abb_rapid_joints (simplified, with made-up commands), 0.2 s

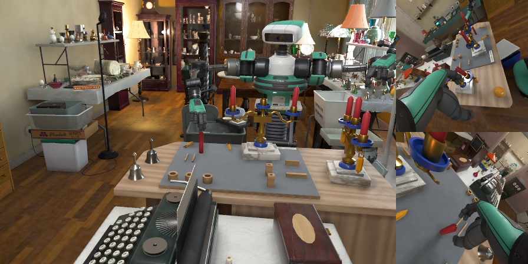R joints 92 67 -96 80 101 -49 -16, 575 -373 153, -1 0 -100, 90 43 -1, 48, tips 15 16 125, 23 78 125, 6 79 125, -10 40 67, -21 39 60. L joints 108 80 -77 85 117 -95 -44, 423 414 372, -2 3 -100, -53 85 4, 76, tips 15 -1 124, 24 -92 125, 6 -93 125, -10 -40 66, -21 -39 59. Torso joints 347. Base. Camera 1972 -55 609, -92 -22 -32, -23 97 0
T_ROB_R: MoveAbsJ [91.9,66.5,-95.6,79.8,100.6,-48.7,-16.3], v10, fine, tool0;
T_ROB_R: g_MoveTo 47.6;
T_ROB_R: Set_thumb [14.9,15.6,124.7];
T_ROB_R: Set_index [23.5,77.8,125.5];
T_ROB_R: Set_middle [5.9,78.6,125.2];
T_ROB_R: Set_ring [-10.0,40.4,66.5];
T_ROB_R: Set_little [-21.3,38.5,59.7];
T_ROB_L: MoveAbsJ [107.8,80.0,-76.7,85.4,117.3,-94.9,-43.9], v10, fine, tool0;
T_ROB_L: g_MoveTo 76.3;
T_ROB_L: Set_thumb [14.8,-1.2,124.2];
T_ROB_L: Set_index [24.1,-92.3,125.4];
T_ROB_L: Set_middle [6.4,-92.7,125.1];
T_ROB_L: Set_ring [-9.6,-40.0,66.4];
T_ROB_L: Set_little [-21.2,-38.6,59.4];
Set_torso [346.8];
Set_base [0.0,0.0,0.0];

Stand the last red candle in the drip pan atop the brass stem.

T_ROB_R: g_MoveTo 42.7;
T_ROB_R: Set_thumb [14.9,19.8,124.7];
T_ROB_R: Set_index [23.5,74.5,125.4];
T_ROB_R: Set_middle [5.9,75.2,125.2];
T_ROB_R: Set_ring [-10.4,40.3,66.0];
T_ROB_R: Set_little [-21.3,39.5,58.7];
T_ROB_L: g_MoveTo 76.2;
T_ROB_L: Set_thumb [15.0,-1.5,124.2];
T_ROB_L: Set_index [24.2,-92.2,125.5];
T_ROB_L: Set_middle [6.4,-93.3,125.1];
T_ROB_L: Set_ring [-9.6,-39.9,65.7];
T_ROB_L: Set_little [-20.7,-38.6,58.9];
Set_base [-0.1,0.0,0.0];
